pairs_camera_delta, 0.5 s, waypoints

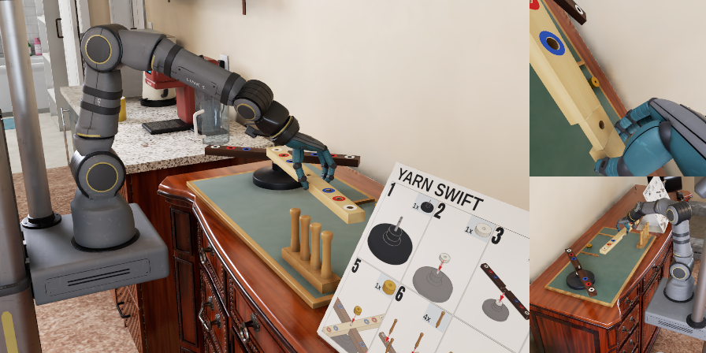R 105 11 1255, 18 97 15, 92 -22 33, 28, tips 12 17 105, 17 57 105, 4 57 105. Base. Camera 565, -2 -94 -33

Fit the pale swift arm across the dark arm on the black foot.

position x=-44 y=-93 z=+174 rotation rx=+0.4 ry=+22.2 rz=+7.7 grip=-15 thumb thumb_x=+4 thumb_y=+35 thumb_z=-13 index index_x=+0 index_y=-23 index_z=-9 middle middle_x=+0 middle_y=-12 middle_z=-4 | base forward=+0 left=+0 turn_left=+0.0
